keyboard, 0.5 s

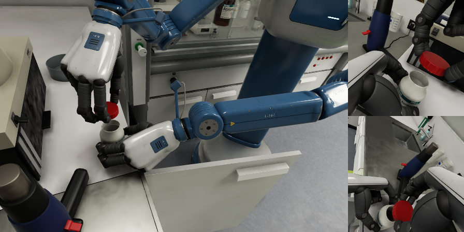R -134 348 395, -1 100 1, -24 1 -97, 49, tips 21 31 176, 34 99 178, 9 103 178, -15 61 79, -31 59 72. L -128 470 386, -72 55 43, 51 0 86, 57, tips 22 -26 176, 34 -104 178, 9 -104 178, -15 -61 79, -31 -59 72. Camera 1411, 7 67 74, 99 -11 0

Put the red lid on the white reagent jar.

R> d1 s1 q1 x15 L> x15
